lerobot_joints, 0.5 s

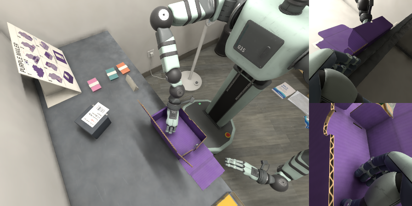R joints 92 18 51 102 18 25 -71, 464 5 795, 7 -3 -100, 62 78 2, 41, tips 12 11 104, 18 64 105, 3 66 105, -10 66 102. L joints 4 50 98 46 -80 -60 -87, 302 304 710, 44 -63 -64, -38 51 -77, 81, tips 12 10 103, 18 -89 104, 3 -89 105, -11 -90 103. Torso joints 745. Base. Camera 689 197 1510, -27 -43 -86, -85 53 0
{"right_j1.pos": 92.0, "right_j2.pos": 18.2, "right_j3.pos": 50.9, "right_j4.pos": 101.7, "right_j5.pos": 17.7, "right_j6.pos": 25.2, "right_j7.pos": -71.4, "right_grip.pos": 51, "right_thumb_x.pos": 11.5, "right_thumb_y.pos": 11.3, "right_thumb_z.pos": 104.1, "right_index_x.pos": 17.7, "right_index_y.pos": 64.2, "right_index_z.pos": 105.0, "right_middle_x.pos": 3.4, "right_middle_y.pos": 65.8, "right_middle_z.pos": 105.2, "right_ring_x.pos": -10.4, "right_ring_y.pos": 66.0, "right_ring_z.pos": 102.3, "left_j1.pos": 4.3, "left_j2.pos": 49.5, "left_j3.pos": 97.7, "left_j4.pos": 45.5, "left_j5.pos": -80.0, "left_j6.pos": -59.9, "left_j7.pos": -87.4, "left_grip.pos": 100, "left_thumb_x.pos": 12.2, "left_thumb_y.pos": 10.4, "left_thumb_z.pos": 103.2, "left_index_x.pos": 17.6, "left_index_y.pos": -89.1, "left_index_z.pos": 104.2, "left_middle_x.pos": 3.2, "left_middle_y.pos": -89.4, "left_middle_z.pos": 105.4, "left_ring_x.pos": -10.6, "left_ring_y.pos": -89.8, "left_ring_z.pos": 102.6, "t1.pos": 744.7, "forward.pos": 0.0, "left.pos": 0.0, "turn_left.pos": 0.0}

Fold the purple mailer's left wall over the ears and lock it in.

{"right_j1.pos": 91.1, "right_j2.pos": 18.2, "right_j3.pos": 50.3, "right_j4.pos": 101.1, "right_j5.pos": 16.7, "right_j6.pos": 25.3, "right_j7.pos": -72.4, "right_grip.pos": 47, "right_thumb_x.pos": 14.0, "right_thumb_y.pos": 15.8, "right_thumb_z.pos": 104.5, "right_index_x.pos": 17.6, "right_index_y.pos": 66.6, "right_index_z.pos": 105.8, "right_middle_x.pos": 3.4, "right_middle_y.pos": 66.1, "right_middle_z.pos": 105.2, "right_ring_x.pos": -10.4, "right_ring_y.pos": 66.1, "right_ring_z.pos": 102.2, "left_j1.pos": 6.5, "left_j2.pos": 48.0, "left_j3.pos": 106.3, "left_j4.pos": 44.1, "left_j5.pos": -67.6, "left_j6.pos": -67.3, "left_j7.pos": -92.4, "left_grip.pos": 100, "left_thumb_x.pos": 12.2, "left_thumb_y.pos": 10.7, "left_thumb_z.pos": 103.4, "left_index_x.pos": 17.6, "left_index_y.pos": -89.3, "left_index_z.pos": 104.2, "left_middle_x.pos": 3.2, "left_middle_y.pos": -89.6, "left_middle_z.pos": 105.4, "left_ring_x.pos": -10.5, "left_ring_y.pos": -88.9, "left_ring_z.pos": 102.5, "t1.pos": 743.2, "forward.pos": 0.2, "left.pos": 0.0, "turn_left.pos": 0.0}
